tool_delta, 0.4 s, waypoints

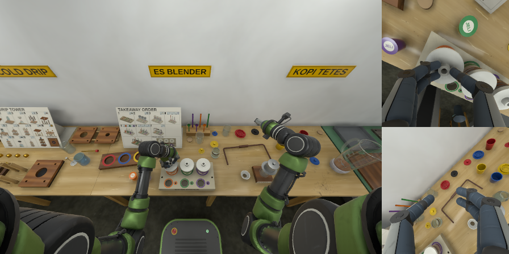R 357 535 422, 24 72 66, 78 26 -57, 42, tips 0 -30 146, 12 29 147, -12 29 147. L -117 769 342, 0 100 1, 91 0 42, 16, tips 0 17 145, 12 -17 146, -12 -16 146. Base. Head 0 52. Camera 896, 0 78 62, 100 0 0

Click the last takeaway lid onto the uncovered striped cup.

R443411563519522481501t500500500i500500500m500500500 L505497475500502500510t500507500i500494500m500493500 B500500500
